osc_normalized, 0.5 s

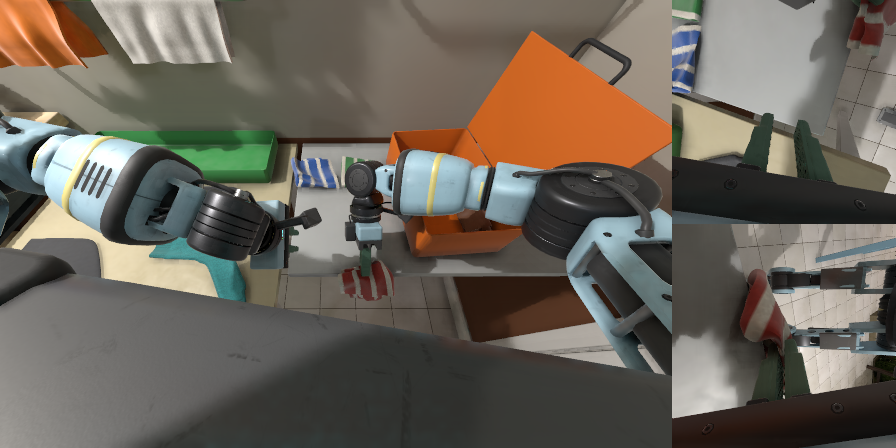R 380 -24 812, -63 -12 -77, -75 -17 64, 4. L 389 138 888, 41 -12 -90, -91 -16 -39, 23. Base. Head 9 57. Camera 179 11 1307, 53 9 -84, 16 -99 0

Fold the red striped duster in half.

[0.184, 0.037, -0.015, -0.013, 0.024, -0.004, 0.94, 0.000, 0.000, 0.000, 0.000, 0.000, 0.000, 0.58, 0.000, 0.000, 0.000, 0.000, 0.000]
